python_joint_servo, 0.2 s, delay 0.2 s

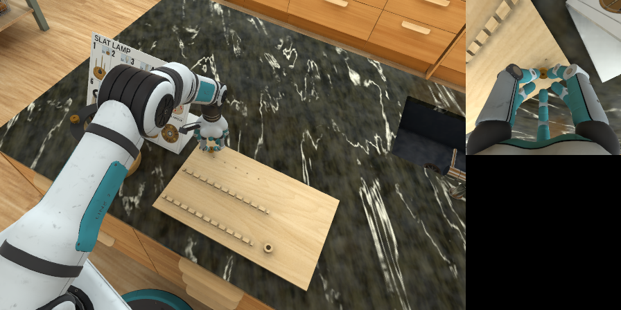R joints -20 67 68 0 44 8, 676 223 56, 0 0 -100, 98 21 0, 31, tips 0 -23 147, 23 -8 146, 14 19 147, -14 19 147, -22 -7 147. Torso joints 913. Base. Camera 205 -214 954, 45 32 -83, 66 -75 7
arm.servo_j([-0.346, 1.175, 1.189, 0.001, 0.775, 0.132])
arm.gripper.move(0.031)
arm.move_thumb(0.000, -0.023, 0.147)
arm.move_index(0.023, -0.008, 0.146)
arm.move_middle(0.014, 0.019, 0.147)
arm.move_ring(-0.014, 0.019, 0.147)
arm.move_little(-0.022, -0.007, 0.147)
torso.move(0.913)
base.move(0.000, 0.000, 0.000)

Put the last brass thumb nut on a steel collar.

arm.servo_j([-0.347, 1.200, 1.174, 0.000, 0.767, 0.126])
arm.move_little(-0.023, -0.007, 0.146)
